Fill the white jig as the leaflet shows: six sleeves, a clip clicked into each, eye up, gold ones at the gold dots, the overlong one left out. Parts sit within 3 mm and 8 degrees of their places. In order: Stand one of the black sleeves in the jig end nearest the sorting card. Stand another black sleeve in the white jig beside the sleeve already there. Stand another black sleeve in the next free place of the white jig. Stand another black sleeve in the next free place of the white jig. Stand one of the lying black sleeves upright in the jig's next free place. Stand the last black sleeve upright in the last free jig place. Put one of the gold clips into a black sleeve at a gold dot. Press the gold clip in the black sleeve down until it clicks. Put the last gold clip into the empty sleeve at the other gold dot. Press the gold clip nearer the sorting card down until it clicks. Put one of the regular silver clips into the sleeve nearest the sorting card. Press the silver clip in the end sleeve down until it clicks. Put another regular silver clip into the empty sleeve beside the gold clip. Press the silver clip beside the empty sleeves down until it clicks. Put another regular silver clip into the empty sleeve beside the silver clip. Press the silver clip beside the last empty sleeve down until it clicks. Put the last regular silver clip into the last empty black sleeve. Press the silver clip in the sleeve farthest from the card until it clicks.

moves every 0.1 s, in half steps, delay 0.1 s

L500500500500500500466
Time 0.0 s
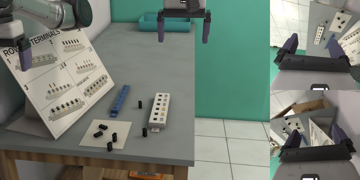C525 R419567429500600500401500516094e448549500 L527554434500600500401500516094e605513459

L498510511
L495524527
L492548552
L487568573
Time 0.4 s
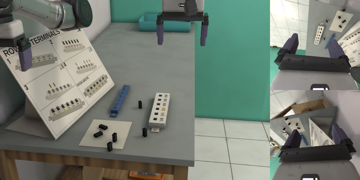C525 R419567429500600500401500516094e448549500 L526557438500600500401500516088e605515460

L485582588
L483584593
L484586595
L484586595
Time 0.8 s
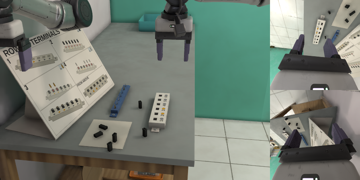C525 R419567429500600500401500516094e448549500 L523575456500600500401500516060e604524468

L485586593
L485586593e483544547
L484582589
L485574582
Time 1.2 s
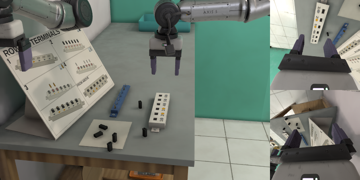C525 R419567429500600500401500516094e448549500 L520593476500600500401500516060e601535479

L489560567
L493542547
L496524526
L498510509
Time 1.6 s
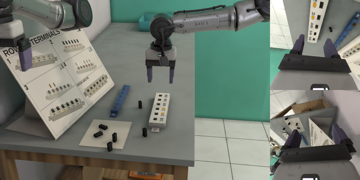C525 R419567429500600500401500516094e447549500 L517605489500600500401500516060e598542488

hold
hold
L497500500500500500462
L489508501500496500500
L473518503500490500500
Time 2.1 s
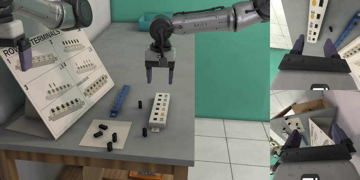C525 R419567429500600500401500516094e448549500 L517606490500600500401500515056e596543488

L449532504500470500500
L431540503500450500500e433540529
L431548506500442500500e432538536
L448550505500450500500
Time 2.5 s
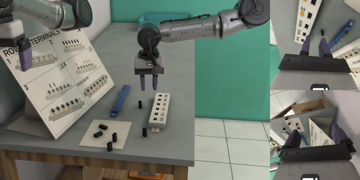C525 R418567429500600500401500516094e448549500 L504614490500600500401500485022e584550494

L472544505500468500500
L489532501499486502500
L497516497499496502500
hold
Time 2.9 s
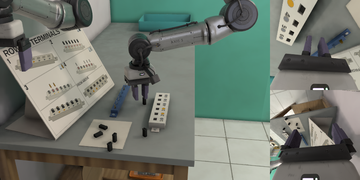C525 R419567429500600500401500516094e448549500 L500621491500600500405500470022e579553498

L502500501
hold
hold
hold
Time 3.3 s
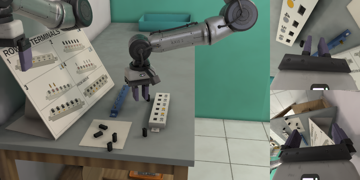C525 R419567429500600500401500516094e448549500 L500621491500600500405500470022e579553498

L505492515500500500496
L515486534
L527490560
L532500573e534500534
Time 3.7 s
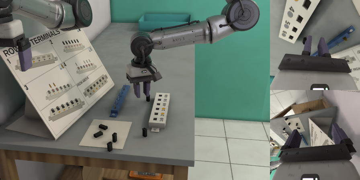C525 R419567429500600500401500516094e448549500 L503619498500600500405500470018e582553502

L528508562
L517512538
L508510515
hold
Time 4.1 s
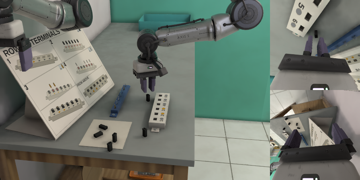C525 R419567429500600500401500516094e447549500 L507621507500600500405500470018e586553506

hold
L500500500
L498500499500498500500
L497504497500484500500
L495508493500470500500
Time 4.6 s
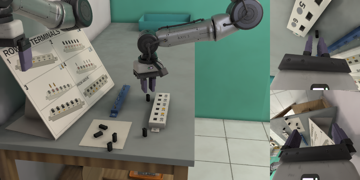C525 R419567429500600500401500516094e448549500 L507621507500600500405500469018e586553507

L495510493500464500500
L497512492500466500500
L498518493500478500500e492504506
L498522499500492500482
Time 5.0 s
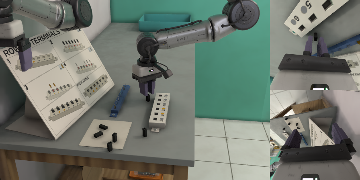C525 R419567429500600500401500516094e448549500 L507624505500600500415500447018e585554511

L500516500
hold
hold
hold
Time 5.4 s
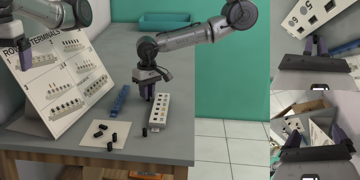C525 R419567429500600500401500516094e447549500 L507626505500600500416500445010e584555511

hold
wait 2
L500500500
L500492500
L501482496500502500500
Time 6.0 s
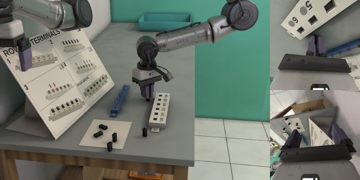C525 R419567429500600500401500516094e448549500 L507626505500600500416500446008e584555511

L503472476500512500500
L506468450500524500500
L509472420500540500500
L513480397500552500500e509472407
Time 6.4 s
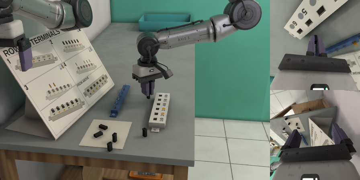C525 R419567429500600500401500516094e448549500 L507621500500600500412500453008e586553507

L513486384500558500500e506464399
L515492386500558500500e503462408
L514498398500552500500e497466424
L511504414500544500500
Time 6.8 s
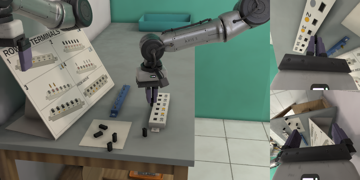C525 R419567429500600500401500516094e448549500 L510618478500600500400500492008e587547488

L507510440500530500500
L505512464500518500500
L501508487500508500500
hold
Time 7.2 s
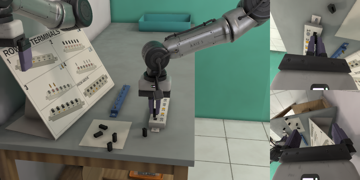C525 R419567429500600500401500516094e448549500 L512620464500600500401500516008e586542479

L500500500
L500500500500500500500
L500502500
L500506500
L500510500
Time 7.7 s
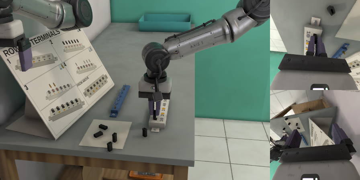C525 R419567429500600500401500516094e448549500 L512620463500600500401500517008e586542478

L500512500
L500512500
L500510500
L500510500
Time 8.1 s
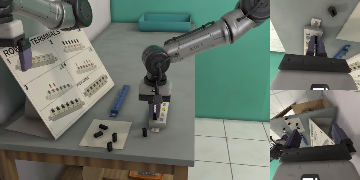C525 R419567429500600500401500516094e448549500 L512623463500600500401500517008e585543479

L500508500
hold
hold
L500502500500500500514
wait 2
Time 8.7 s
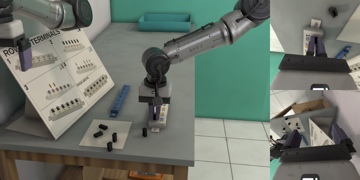C525 R419567429500600500401500516094e448549500 L512624463500600500401500517008e584543479

hold
hold
hold
L500494500
L500482500
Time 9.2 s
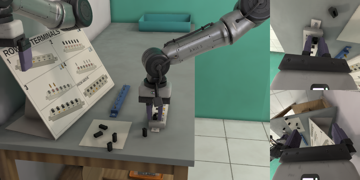C525 R419567429500600500401500516094e447549500 L512624463500600500401500517022e584543479

L498472496500494500500
L490474481500472500500
L482482463500446500500e483506498
L472492450500424500500e468514504
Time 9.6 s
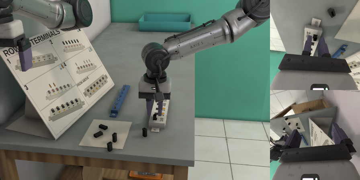C525 R419567429500600500401500516094e447549500 L511619462500600500400500508022e585543479

L470498443500412500500e458518509
L472506447500416500500
L478510455500430500500
L485514468500450500500
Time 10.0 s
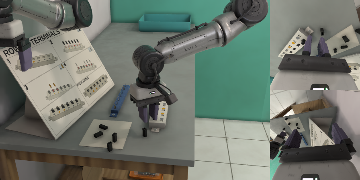C525 R418567429500600500401500516094e448549500 L505619451500600500412500452022e577546480

L492514482500472500500
L497508492498488499500
hold
hold
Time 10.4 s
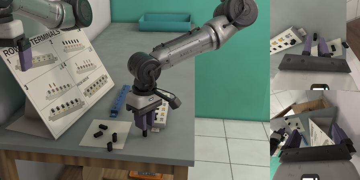C525 R419567429500600500401500516094e448549500 L503621446500600501427501431022e571548482

hold
L502508501500508500500
L502518501500512500500
L500524500500510500500
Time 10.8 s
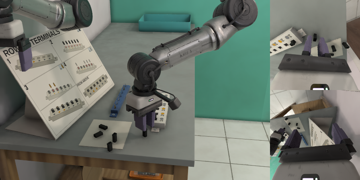C525 R419567429500600500401500516094e448549500 L503622446500600500425500434022e571548482

L499526502500504500478
L499516502
L502506501
hold
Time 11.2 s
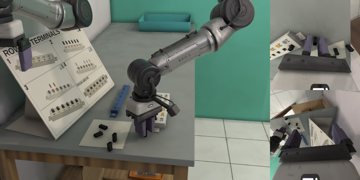C525 R418567429500600500401500516094e448549500 L503627446500600500423500436022e569549482

hold
hold
hold
hold
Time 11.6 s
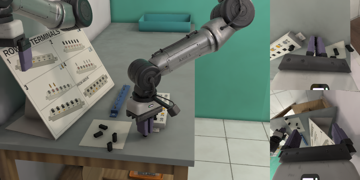C525 R419567429500600500401500516094e448549500 L503627446500600500423500436008e569549482

hold
L500492500
L499480502
L503462505500506500500e525492490
L507446514500516500500e537486487
L518438537500540500500
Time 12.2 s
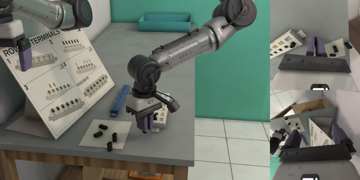C525 R418567429500600500401500516094e448549500 L503622447500600500422500437008e572548481

L524442563502564501500
L533466581503582500500
L534492585501586498500e554480496
L528522572500574500500e535486499
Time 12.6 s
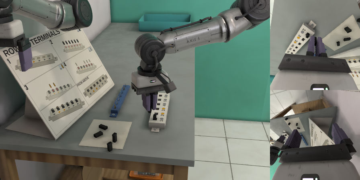C525 R419567429500600500401500516094e447549500 L509611460500600500402500482008e587543480

L522542554500556500500
L512544532503532500500
L505534515500514500500
L500518503500504500500
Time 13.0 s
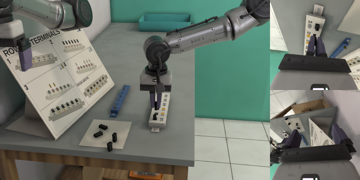C525 R419567429500600500401500516094e448549500 L513618470500600500401500515008e588543481

hold
hold
hold
L500502500
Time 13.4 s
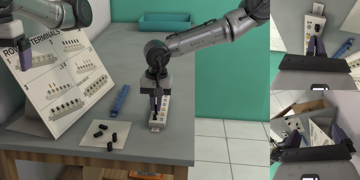C525 R419567429500600500401500516094e448549500 L513620470500600500401500517008e588543481

L500506500
L500510500
L500510500
L500510500
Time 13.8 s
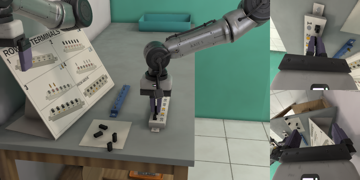C525 R419567429500600500401500516094e448549500 L513621470500600500401500517008e587544482

L500512500
L500512500
L500508500
hold
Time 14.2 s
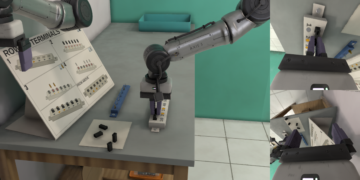C525 R419567429500600500401500516094e448549500 L513624470500600500401500517008e587544482

hold
L502500501500500500514
hold
hold
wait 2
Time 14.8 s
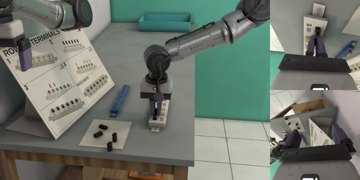C525 R419567429500600500401500516094e448549500 L513624470500600500401500517014e587544482

hold
hold
L500488500
L498474499
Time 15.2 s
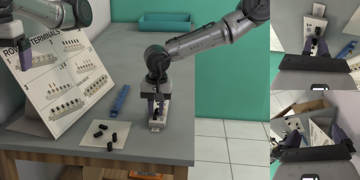C525 R419567429500600500401500516094e448549500 L513624470500600500401500517022e587544482

L483470483500504500500
L463474463500508500500
L439480442500512500500e446494456
L424488426500516500500e423492449
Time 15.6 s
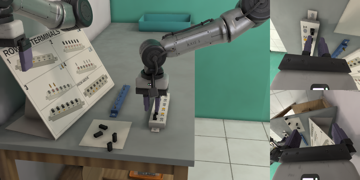C525 R419567429500600500401500516094e447549500 L506618464500600500402500522022e582543477

L416496417500518500500e409490450
L412500416500518500500
L420506425499518502500
L432510435499516502500
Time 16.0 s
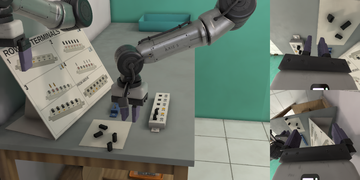C525 R418567429500600500401500516094e448549500 L488618446500600500406500535022e561541468

L453514454500510500500
L470514471500506500500
L488512487
L498506496
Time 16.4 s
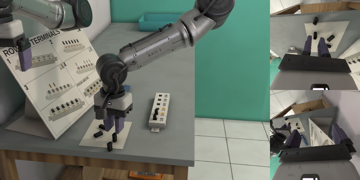C525 R418567429500600500401500516094e448549500 L481621439500600500408500540022e550539466

hold
hold
L500508500500506500500
L500516500500510500500
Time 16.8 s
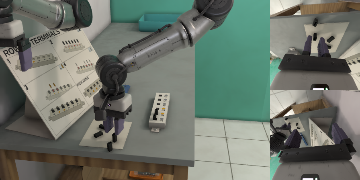C525 R418567429500600500401500516094e447549500 L481621439500600500408500540022e550540466

L500524500
L500526500500502500478
L500516500
hold
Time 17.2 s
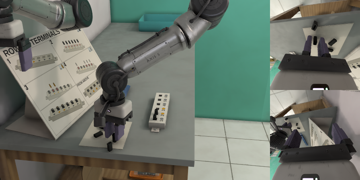C525 R418567429500600500401500516094e448549500 L481626439500600500410500544022e547540468

L500500500
hold
hold
hold
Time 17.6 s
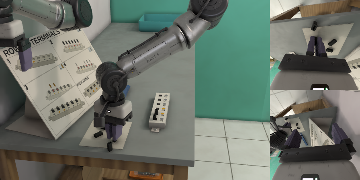C525 R419567429500600500401500516094e448549500 L481626439500600500410500544008e547540467

L500494500
L502482501
L511464512500498500500
L525452527500494500500e560494489
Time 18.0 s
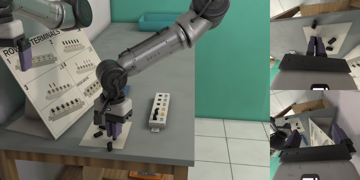C525 R418567429500600500401500516094e448549500 L481623440500600500410500544008e548540467

L546454553500488500500
L565462575500484500500
L576474590501482498500
L579486592501482498500
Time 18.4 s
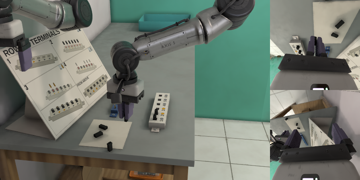C525 R419567429500600500401500516094e447549500 L494613454500600500406500534008e570541470

L577496591500482500500e588508545
L576506590500482500500e580506548
L567520582501482498500e565506551
L556530570501486498500e549508548
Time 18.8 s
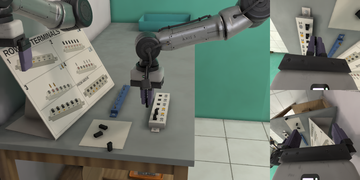C525 R419567429500600500401500516094e447549500 L508614470500600500403500523008e583542477

L536532544500492500500
L519528521500496500500
L506518505500498500500
hold
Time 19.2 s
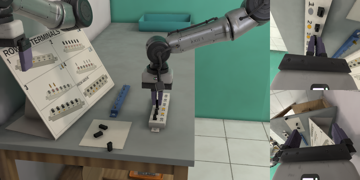C525 R419567429500600500401500516094e447549500 L514620479500600500401500517008e590544484

hold
hold
L500502500
L500506500
L500510500
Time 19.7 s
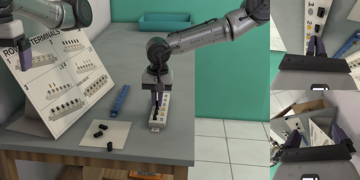C525 R419567429500600500401500516094e448549500 L514620479500600500401500517008e590544485

L500512500
L500514500
L500512500
L500510500
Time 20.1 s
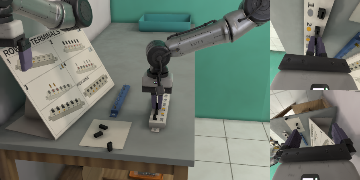C525 R419567429500600500401500516094e448549500 L514623479500600500401500517008e589545486

hold
hold
L500502500500500500514
hold
hold
